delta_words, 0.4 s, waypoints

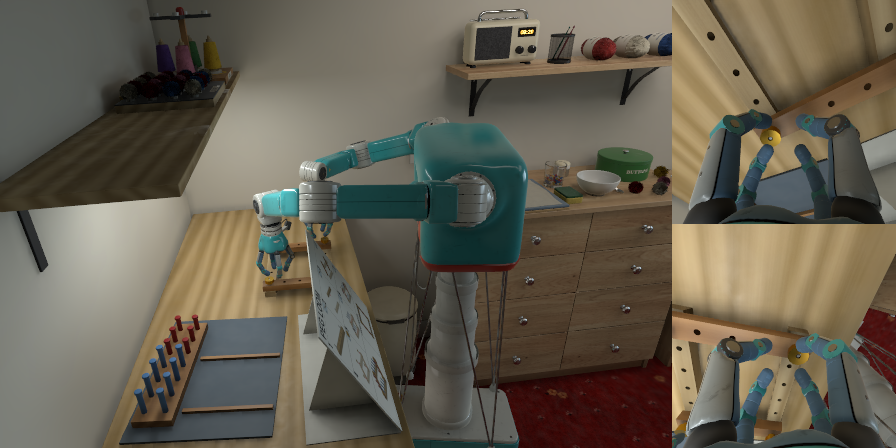R -95 715 1408, 1 100 -1, 88 -1 -47, 39, tips 0 -26 123, 27 0 123, 0 27 123, -27 0 123. L -210 717 1174, 0 100 0, 93 0 36, 39, tips 0 26 123, 27 0 123, 0 -26 123, -27 0 123. Base. Camera 792, -2 44 90, 100 5 0

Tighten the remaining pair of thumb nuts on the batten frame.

R left 29 up 1 away 3 ccw 43 tipleft 1 open 1t500501500i499500500m500500499r499500500 L right 27 up 2 away 10 ccw 44 open 1t500501499i500500500m500500500r499500499
